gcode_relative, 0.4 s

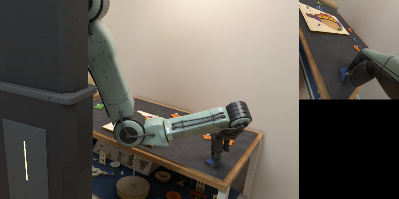R 339 -403 40, 0 0 -100, 96 29 0, 0, tips 19 43 148, 22 70 150, 8 52 85, -13 48 75. Base. Camera -655 -477 579, 89 32 -32, 36 -93 8

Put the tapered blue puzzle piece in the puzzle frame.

G91 G1 X0.0 Y0.0 Z22.8 A0.0 B0.0 C0.0 S0.4
M100 (middle) 0.1 0.5 -3.7
M100 (ring) 0.0 1.1 -2.7
